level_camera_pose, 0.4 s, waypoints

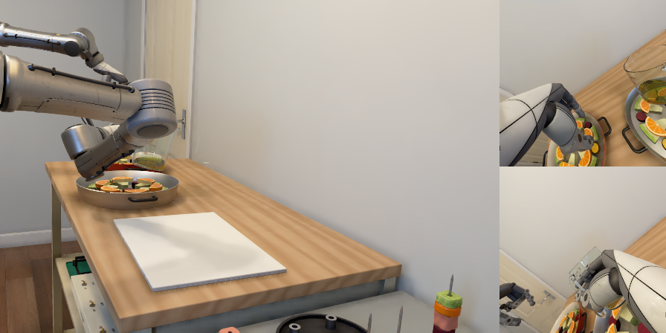R -372 172 1377, -25 5 97, 97 -4 25, 4, tips 18 43 132, 25 65 135, 6 62 134, -11 59 131. L -461 114 1581, 0 100 0, -87 0 -49, 24, tips 14 -23 134, 16 -79 136, 7 -47 80, -11 -43 71. Base. Camera 385, 1 19 98, 100 -7 0
R407543594475505597597496525004t500500500i500500500m500500500r500500500 L385528645500600500413500451024t500500500i500500500m500500500r500500500 B500500500

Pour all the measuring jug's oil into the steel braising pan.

R385539587479507597596518520000t500518492i498484494m500496498r500499499 L385528645500600500413500450025
